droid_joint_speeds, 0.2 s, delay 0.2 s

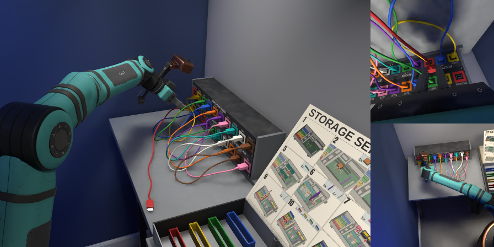R joints -2 21 79 -43 58 71, 962 -96 114, 43 -57 -70, 80 61 0, 19. Camera -97 -401 641, 85 23 -48, 27 -96 2

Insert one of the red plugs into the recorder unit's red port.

[0.10, 0.08, -0.05, 0.02, -0.08, -0.06, 1.00]
